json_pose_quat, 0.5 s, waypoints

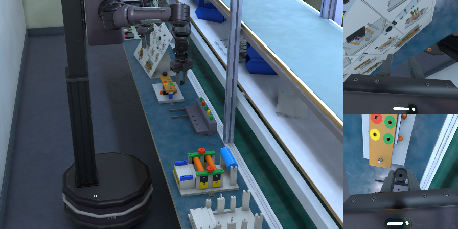R 416 -102 112, 0 0 -100, 96 28 0, 28. L 300 345 158, 0 0 -100, -64 -76 0, 37. Base. Camera -104 -2467 1238, 17 86 -48, 98 -19 0
{"right": {"position": [0.416, -0.102, 0.112], "rotation": [0.001, 0.601, 0.799, 0.000], "gripper": 0.028}, "left": {"position": [0.300, 0.345, 0.158], "rotation": [0.001, 0.939, -0.343, -0.002], "gripper": 0.037}, "base": [0.000, 0.000, 0.000]}

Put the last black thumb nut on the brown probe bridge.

{"right": {"position": [0.402, -0.098, 0.116], "rotation": [0.000, 0.160, 0.987, -0.003], "gripper": 0.000}}
